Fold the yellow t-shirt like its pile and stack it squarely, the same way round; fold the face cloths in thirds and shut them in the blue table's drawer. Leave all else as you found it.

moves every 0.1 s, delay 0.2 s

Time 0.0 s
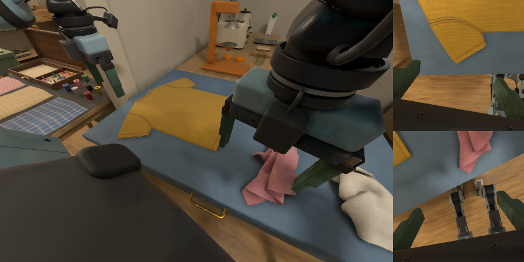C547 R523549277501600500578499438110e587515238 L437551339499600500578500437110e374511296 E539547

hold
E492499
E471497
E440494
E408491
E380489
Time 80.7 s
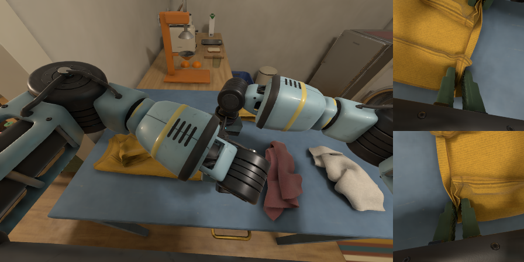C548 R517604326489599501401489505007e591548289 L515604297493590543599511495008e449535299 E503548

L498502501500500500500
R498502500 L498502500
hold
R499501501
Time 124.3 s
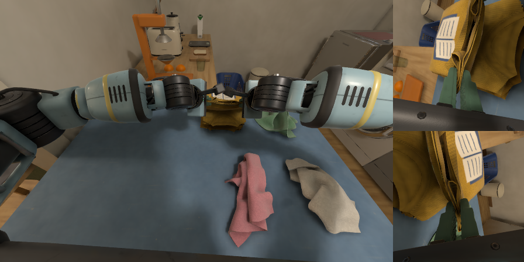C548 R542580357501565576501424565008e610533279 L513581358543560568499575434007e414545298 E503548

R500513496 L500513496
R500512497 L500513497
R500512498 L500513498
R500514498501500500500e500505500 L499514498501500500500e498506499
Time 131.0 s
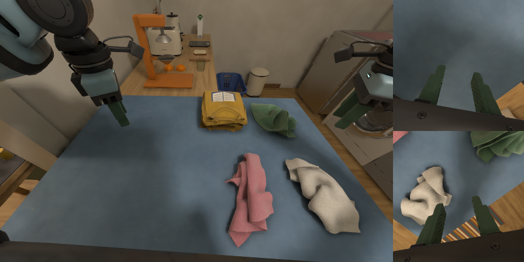C548 R593562315500600500547500588040e634526251 L453561314500600500546500411040e385525281 E503548

R501511509500483500500e497500505
R501511509500482500500
R502510510500482500500
R502511510500483500500
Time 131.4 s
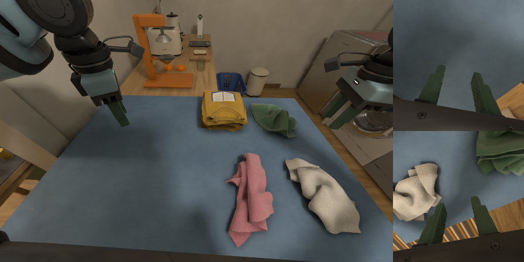C548 R594567319500600500521500598038e633527253 L453561314500600500546500411040e385525281 E503548

R502511510501483500500
R502511510501483500500
R502510509500483500500
R502511509500483500497
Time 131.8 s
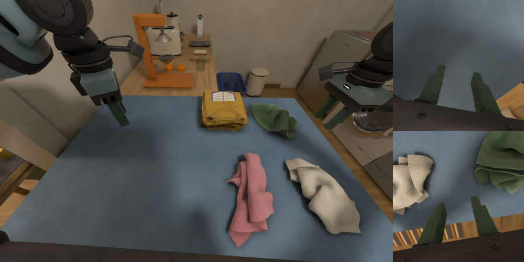C548 R594571323500600500498500600038e631529255 L453561314500600500546500411040e385525281 E503548

R502511510500483500500
R502511510500482500500
R502511510500482500500e496500505
R502510510501483500500
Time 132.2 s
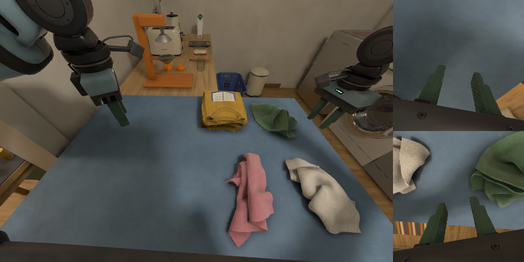C548 R595576328500600500468500595035e630531258 L453561314500600500546500411040e385525281 E503548

R501510509501483500500
R502511509500483500500
R502511510500483500500
R502511510500483500500
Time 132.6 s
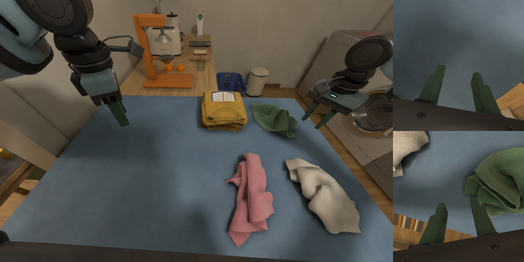C548 R596581332499600500444500583035e628532261 L453561314500600500546500411040e385525281 E503548

R502511510500482500500
R502511509501484500500
R501515505501490500500
R500520501
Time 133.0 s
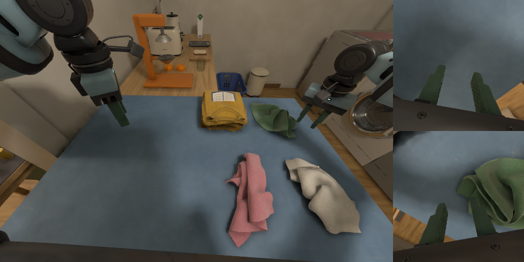C548 R597586336499600499424500565035e626534264 L453561314500600500546500411040e385525281 E503548

R500522500
R500523500e500507501
R500523500e500505500
R500521500
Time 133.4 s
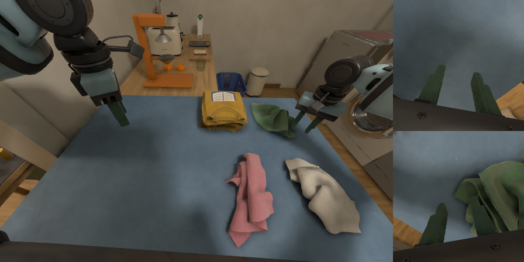C548 R597595337500600500420500560035e626538265 L453561314500600500546500411040e385525281 E503548

R500514500
R500509500
R500505500
R500505500
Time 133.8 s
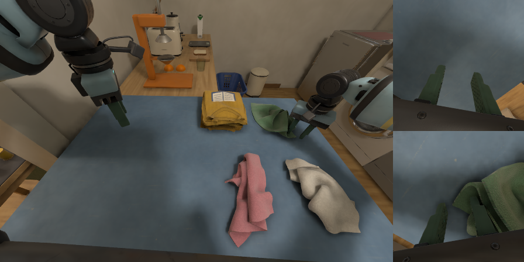C548 R597603337499600500420500561035e625540265 L453561314500600500546500411040e385525281 E503548

R500505500
R501505500
R501505499
hold
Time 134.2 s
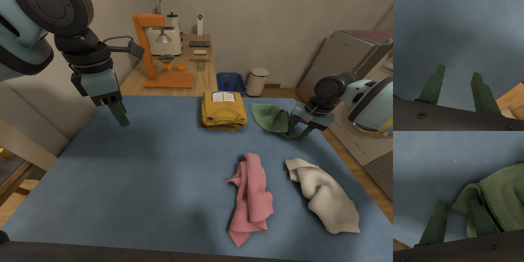C548 R597604338499600500420499561035e625541265 L453561314500600500546500411040e385525281 E503548

hold
R500504500502500503500
R501503500504500506500
R501502499505500507500
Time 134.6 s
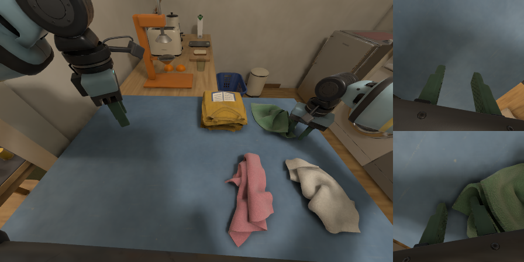C548 R597605338498600502420498561035e626542265 L453561314500600500546500411040e385525281 E503548

R500501500505500507494
R500501500503500505500
R499501500501500502491
R499501501
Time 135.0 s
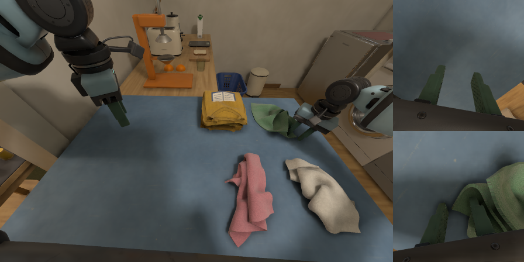C548 R597605337488599509421485560029e629543260 L453561314500600500546500411040e385525281 E503548

R499501501500500500494
R499501501
R499501501500500500495
hold
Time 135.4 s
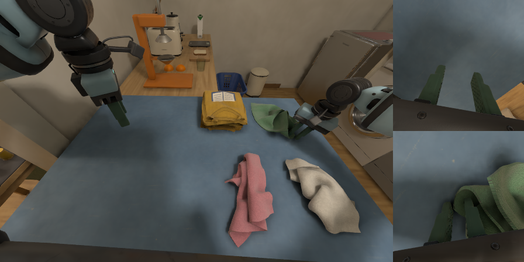C548 R597605338487599509421484560019e630543260 L453561314500600500546500411040e385525281 E503548

R499501501500500500496
hold
R499501501500500500497
hold
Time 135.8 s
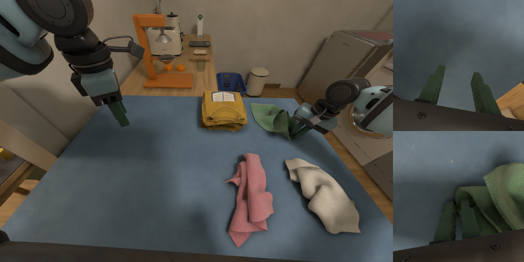C548 R596605338487599510421484560009e630543260 L453561314500600500546500411040e385525281 E503548

R499501501
R498501501
hold
hold
R499501501
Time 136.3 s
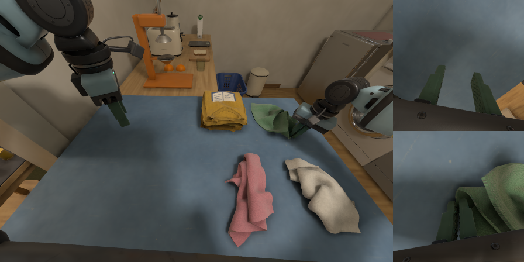C548 R596605339487599510422484560005e629543260 L453561314500600500546500411040e385525281 E503548

hold
R499500500
R499493498
R499486497
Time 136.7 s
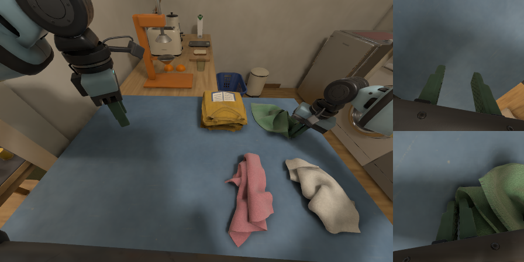C548 R595605339487599510421484560005e629543261 L453561314500600500546500411040e385525281 E503548

R500483497
R500482497
R500482496
R500484496e502490497
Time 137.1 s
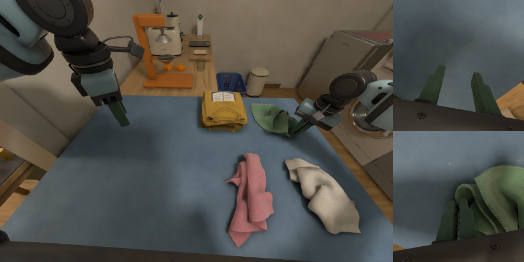C548 R595599337487599510421484560005e630542260 L453561314500600500546500411040e385525281 E503548

R500490498e501492498
Re500498500
hold
hold
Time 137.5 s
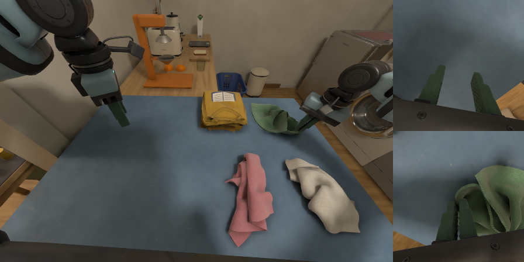C548 R595593336487599510421484560005e631539258 L453561314500600500546500411040e385525281 E503548

hold
R500499500
R500495500e500506500 L500495500e502504503
R500487500e499509500 L500487500e504506505
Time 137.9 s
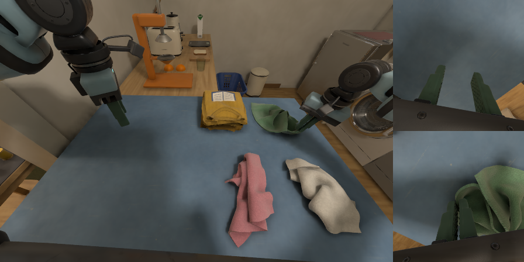C548 R595593336487599510421484560005e631538258 L453561314500600500546500411040e385525281 E503548

R500480500e497505500 L500480500501500500500e506503506
R500474501e496499501 L500475500e507497505
R501476500e496496501 L500477500e506493503
R501480500500500499500e496494500 L500481500e505492502
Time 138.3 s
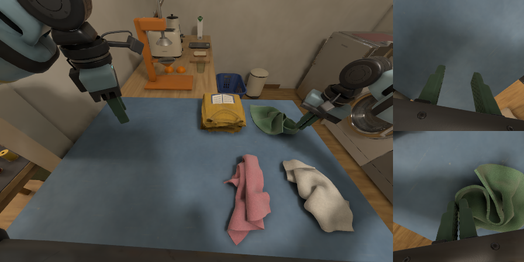C548 R595591338487599510421484560005e630546260 L453559315500600501546501411040e387532284 E503548

R500480500e496491500 L500480500e505489501
R500481500e496490500 L500480500e504488500
R500482500e496490500 L500482500e503488499
R499483500e495491500 L500483500e502486498
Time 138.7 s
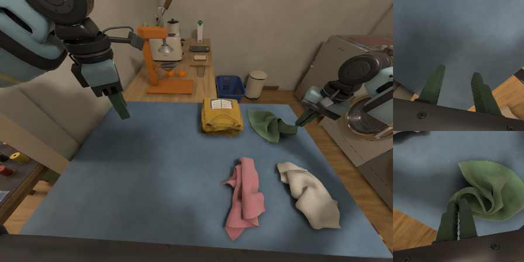C548 R595590340488599510421484560005e628552263 L453558318500600501547500412040e389536288 E503548

R500483500e494492500 L500483500e502483497
R500487500e493493499 L500486500e501483496
Re493497499 Le500488496
R500502499499500500500 L500501501499500500500
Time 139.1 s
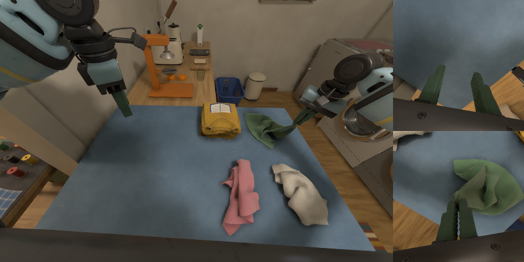C548 R596592344488599510421484560005e626557266 L453559321500600501547500412040e391539291 E503548

hold
hold
hold
hold
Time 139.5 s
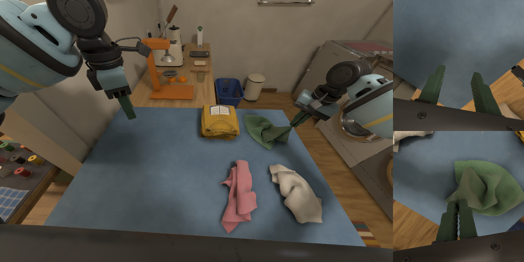C548 R595596345487599509421485560005e624560268 L453563323500600499547499412040e391540291 E503548

hold
hold
hold
R498485504503507500500
R495470507505513500500
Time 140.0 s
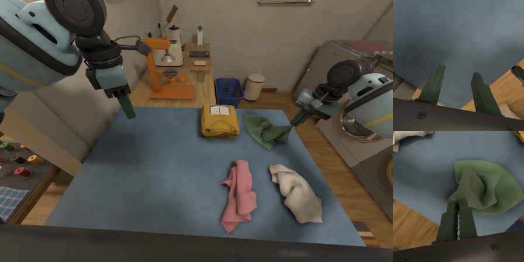C548 R595596345487599509421484560005e625560268 L453563323500600500547500412040e391540291 E503548

R494464507506515500500
R494465507506516499500
R494465508505516499500
R494465507505515500500
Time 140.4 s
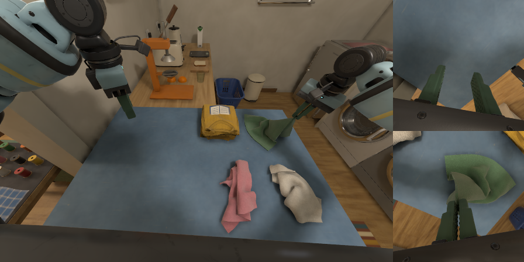C548 R594585347489598517432480570005e624557269 L453563323500600500547500412040e391540291 E503548

R495464506508513501500
R496463505510512501500
R497463504510511500500
R496462504509511500500
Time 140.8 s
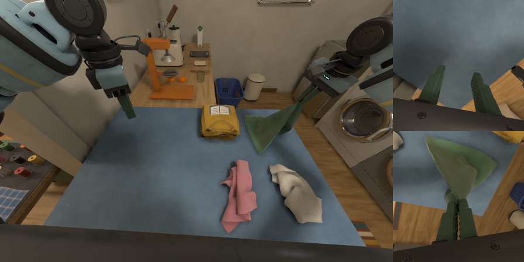C548 R591570350495596528449473582005e623552271 L453563323500600500547500412040e391540291 E503548

R496462504510511501500
R496463503510511501500 L498501500
R493467500509509503500 L494505498e491498494
R489470497508508504500e501487500 L488509495e484495488
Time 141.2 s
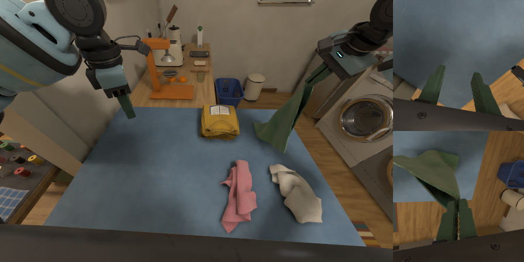C548 R590553352500590543464460584005e622547273 L453563323500600500547500412040e391540291 E503548

R488472495508507504500e503484497 L485510494e482494486
R488471495508507504500e501486498 L485510494e482493486
R489472495508507505500 L485511495e484493486
R489472495508507505500 L485511495e483496485
